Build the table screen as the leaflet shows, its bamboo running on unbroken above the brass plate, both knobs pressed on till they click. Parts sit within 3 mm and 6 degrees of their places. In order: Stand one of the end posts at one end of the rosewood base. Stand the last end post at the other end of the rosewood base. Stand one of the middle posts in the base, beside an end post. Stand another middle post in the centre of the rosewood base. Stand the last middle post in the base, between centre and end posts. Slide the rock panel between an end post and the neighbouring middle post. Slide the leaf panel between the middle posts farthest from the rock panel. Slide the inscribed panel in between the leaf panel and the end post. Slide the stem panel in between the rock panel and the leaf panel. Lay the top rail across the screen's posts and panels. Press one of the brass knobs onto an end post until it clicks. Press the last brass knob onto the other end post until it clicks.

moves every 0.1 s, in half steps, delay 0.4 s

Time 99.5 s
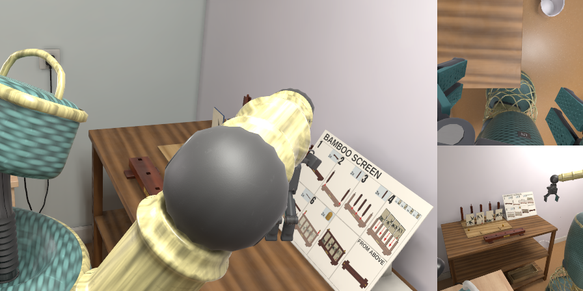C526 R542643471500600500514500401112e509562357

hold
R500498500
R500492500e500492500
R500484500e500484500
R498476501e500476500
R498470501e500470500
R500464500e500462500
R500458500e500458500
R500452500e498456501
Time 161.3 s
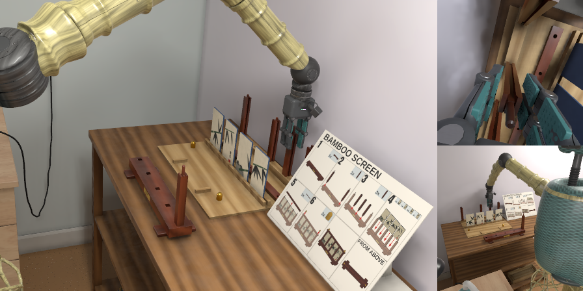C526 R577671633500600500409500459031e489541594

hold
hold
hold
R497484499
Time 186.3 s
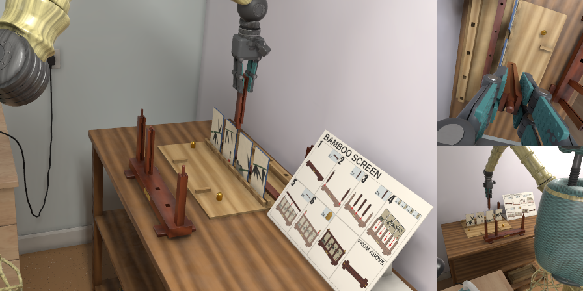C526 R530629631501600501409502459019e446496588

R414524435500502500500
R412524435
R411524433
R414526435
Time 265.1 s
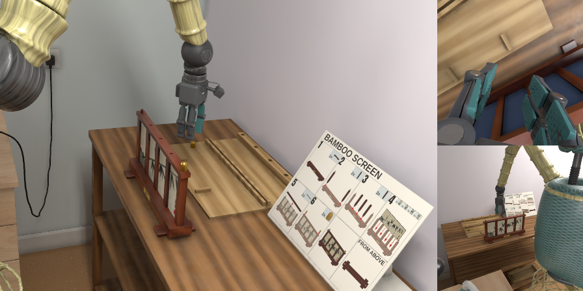C526 R497658606500600500466500406048e455492569

R502532592503466501500
R504532592502466499500
R502532592502464499500
R501532595502464499500
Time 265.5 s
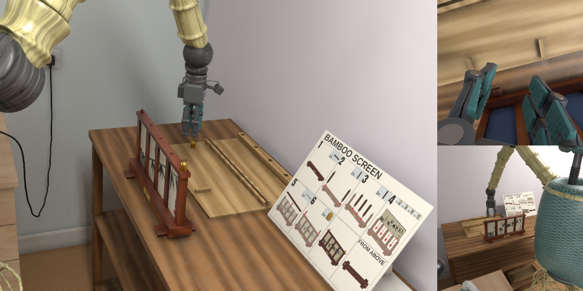C526 R497665627501600499492499400048e457502580

R502532592502466499500e520560533
R502532592502466499500
R504532590502466499500
R502532584502466499500
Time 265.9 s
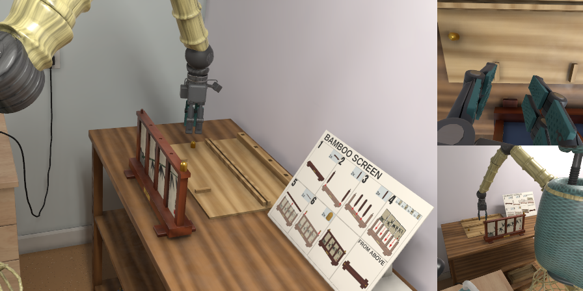C526 R498672648500600499519499402048e460514589

R501534576502470499500
R503536563502474499500
R503536546502478499500
R501534527503484501500
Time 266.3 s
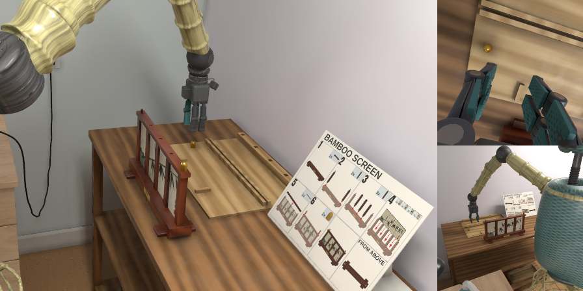C526 R498679668500600499544499410048e463528598

R500526513502488499500
R499514504
hold
hold
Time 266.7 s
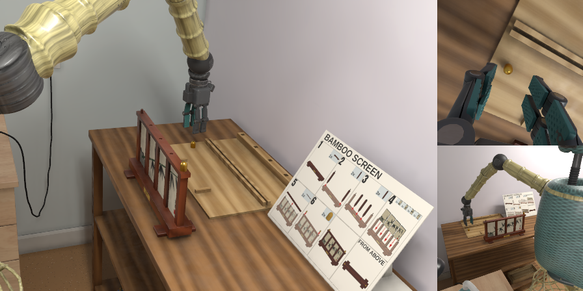C526 R499687680500600499560499420048e465542604

hold
hold
R500530500500500500478
R498558501
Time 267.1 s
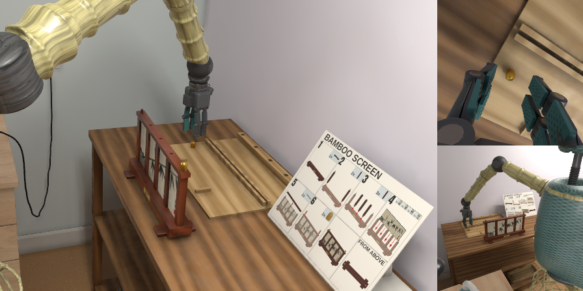C526 R499690682501600500563499423048e466546605

R498564501
R501550502
R499526498
hold
hold
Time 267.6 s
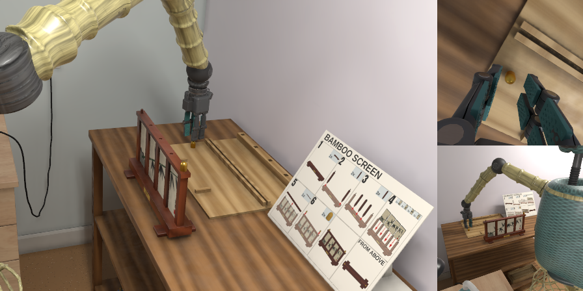C526 R499696681501600500563499423026e466550607

R499500498500498500474
hold
R500500500500500500500
hold
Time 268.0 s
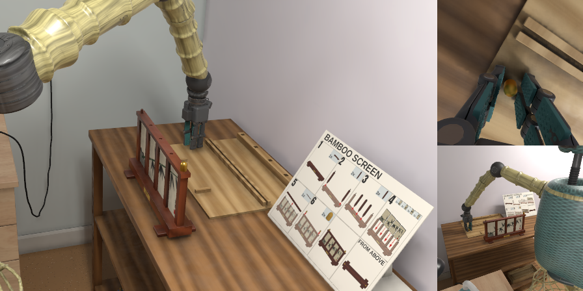C526 R499703682501600500563499423026e467555608

hold
hold
R498486501
R497470499
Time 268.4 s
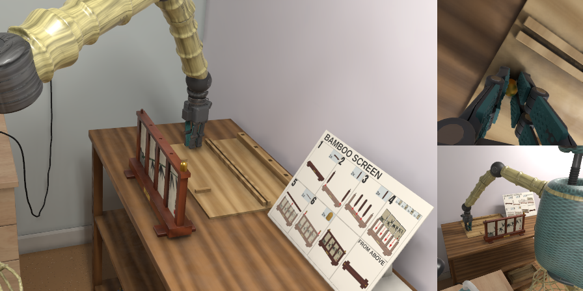C526 R499703681501600500564500423014e467555608

R496454495500492500500
R490446489500482500500
R479440477498474501500
R469438466498468501500
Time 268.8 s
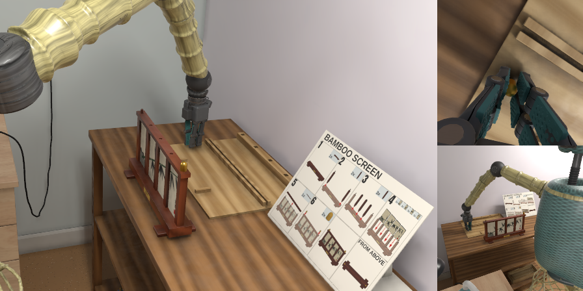C526 R499701682501600500564500423013e467555608

R465438459500466500500
R461440454500466500500
R460442452498466501500e505434458
R461444454498466501500
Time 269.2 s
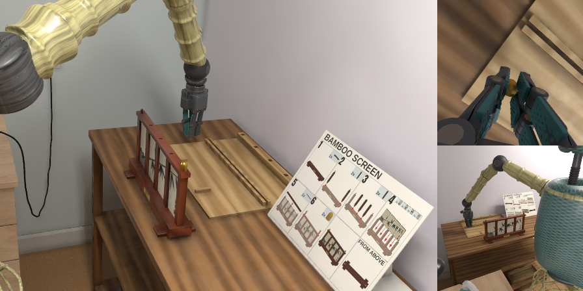C526 R496690678501600500575499433013e467544604

R462444456498466501500
R461444454498466501500
R459444455498466501500
R459444455498464501500
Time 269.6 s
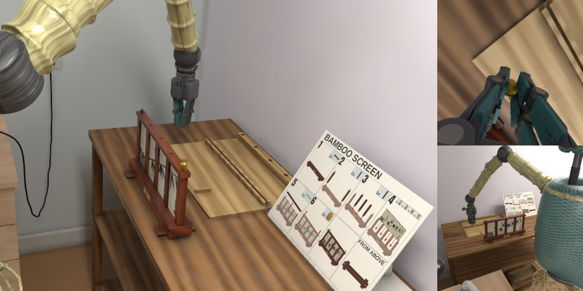C526 R487677668501600500589499455013e466528596

R461444454498464501500
R463446454498466501500
R461446454498466501500
R459444455499466503500
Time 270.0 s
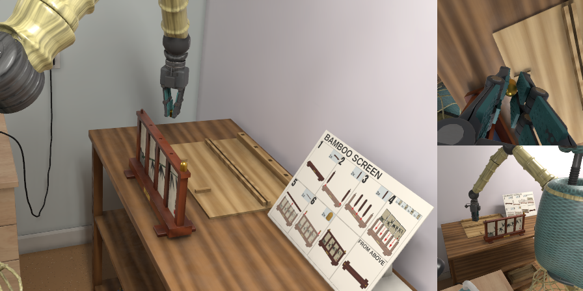C526 R479665658501600500598499480013e465514586

R459444455499466503500
R463446454498466501500
R463454456500468500500
R463466460500472500500
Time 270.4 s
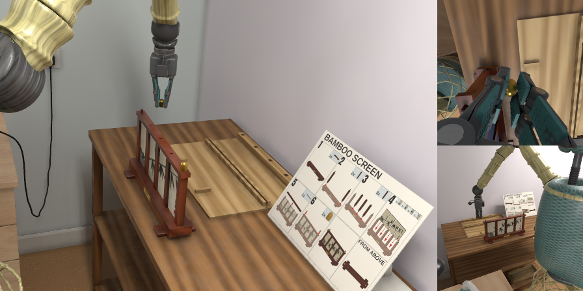C526 R470653648501600500600499507013e464502575

R473490471498480501500
R483510482498486501500e511504494
R494514494498492501500e513508500
Re504502501
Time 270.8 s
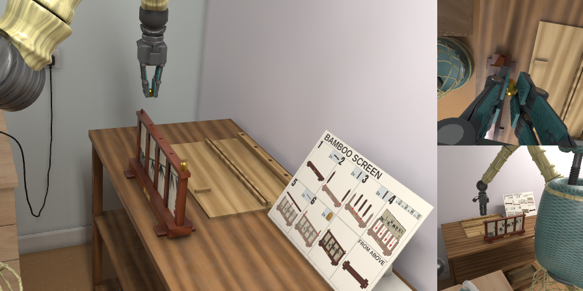C526 R462642638501600501595499531013e464493562

hold
R497498499
R497502499
R497514499
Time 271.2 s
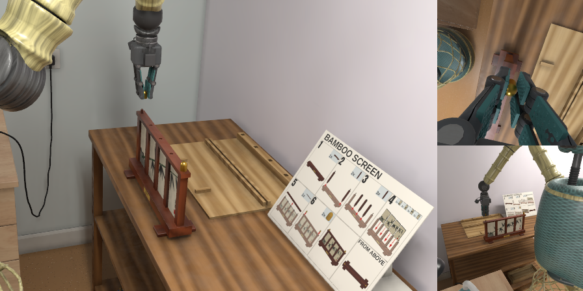C526 R459643635501600499592500540013e465492559

R496526499
R493530498
R493528498
R497524499
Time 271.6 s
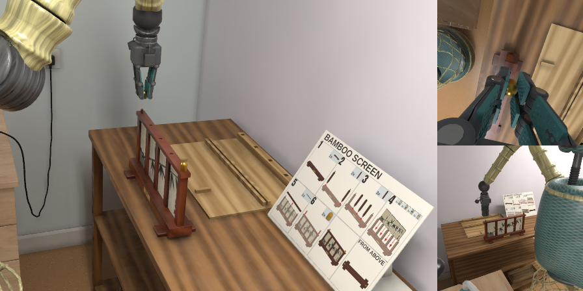C526 R459643634501600499592500540013e465492559

R500520500
R500514500
R500512500
R500512500
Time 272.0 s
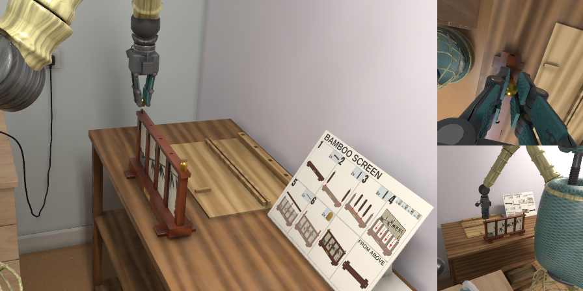C526 R458650634501600499592500539013e464494564

R500510500
R498506501
hold
hold
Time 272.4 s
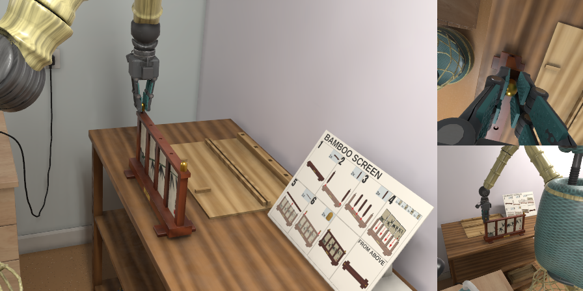C526 R458653634501600499592500540013e464496567

hold
R500500500
R500504500
R500508500
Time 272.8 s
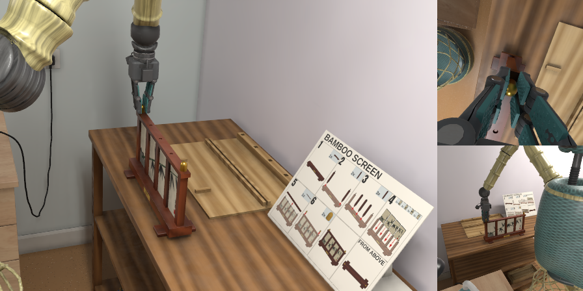C526 R458654634501600499592500540013e464497568

R500510500
R499514498
R499520498
R500524500
R500528500
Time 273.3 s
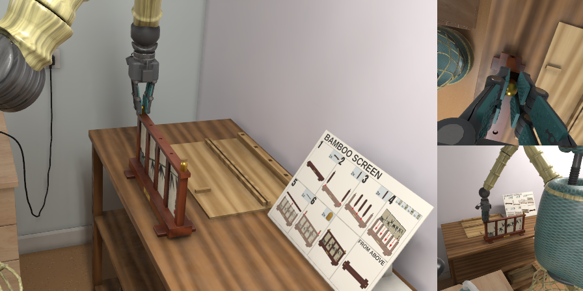C526 R458655634501600499592500540013e464497568

R500532500
R501502504
R502502499
hold
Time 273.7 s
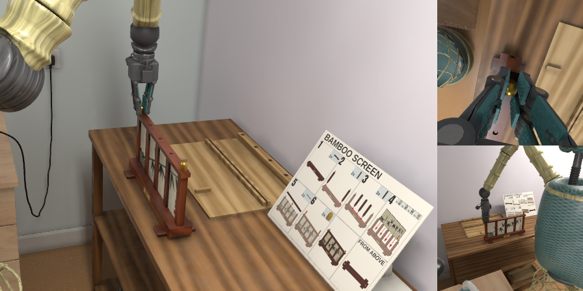C526 R458655634501600500592499540013e464497569

hold
hold
hold
R500500500500500500500
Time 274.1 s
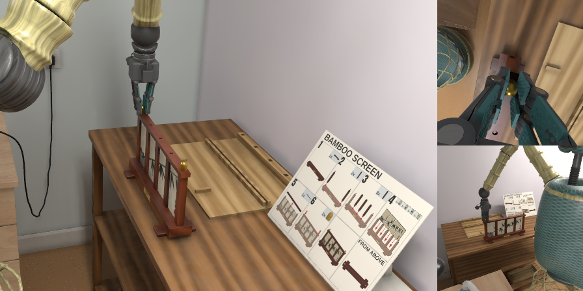C526 R458655635501600499592500539013e464498569

R500500500
hold
hold
hold
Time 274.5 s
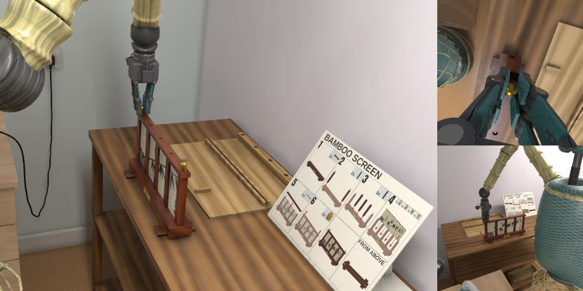C526 R458655634501600500592499539013e464497569

hold
hold
hold
hold
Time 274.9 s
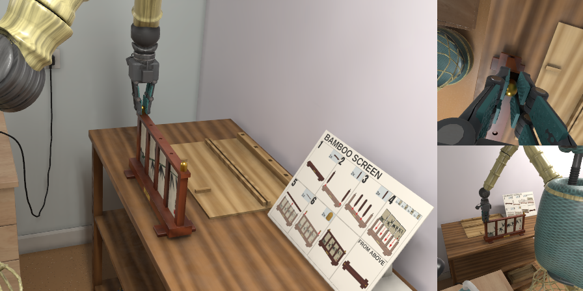C526 R458655634501600500592499539013e464497569

R500500500500500500516
hold
hold
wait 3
R497482499500500500540
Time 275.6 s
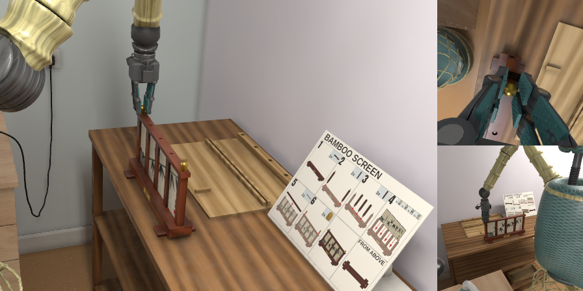C526 R458655634500600500592500539027e464497568

R497464497498500501540
R494442487500500500540
R490430476500500500535
R484430461
R480438450
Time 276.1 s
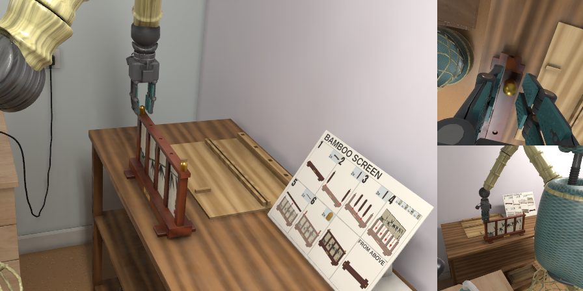C526 R458654634500600500592500539030e464497567

R480446450
R482452455
R486464465
R490476476
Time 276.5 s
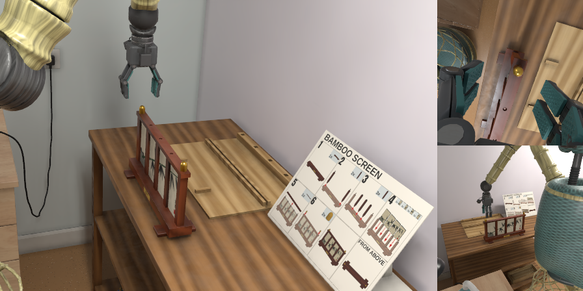C526 R456640629500600500592500539080e462488555

R494488487
hold
hold
hold
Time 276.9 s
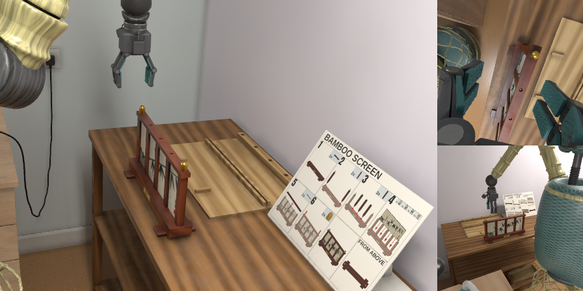C526 R452630619500600500592500539081e459480542

hold
hold
hold
hold
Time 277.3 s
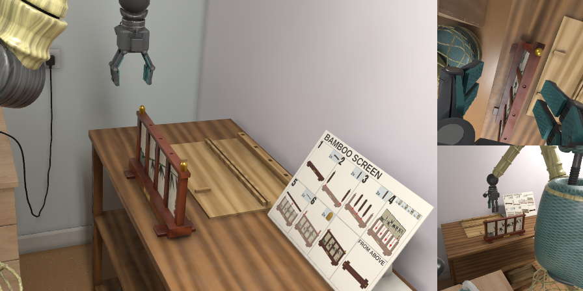C526 R451628618500600500592500539081e459479540

hold
hold
hold
hold
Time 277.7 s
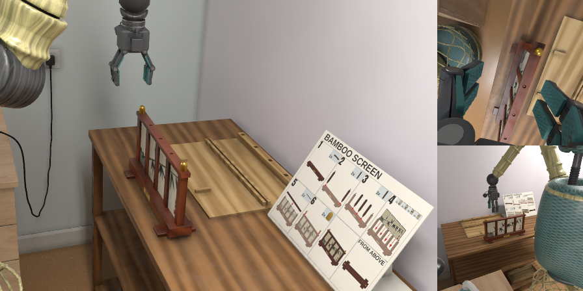C526 R451628618500600499592500539081e459479540

hold
hold
hold
hold
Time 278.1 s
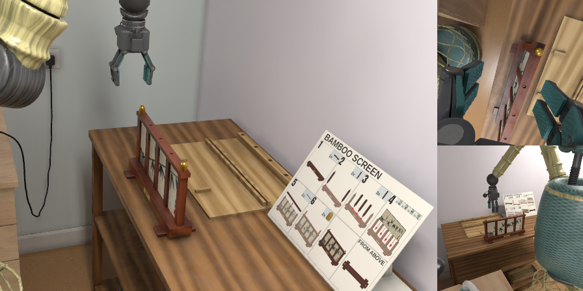C526 R451628618500600499592500539081e459479540

done
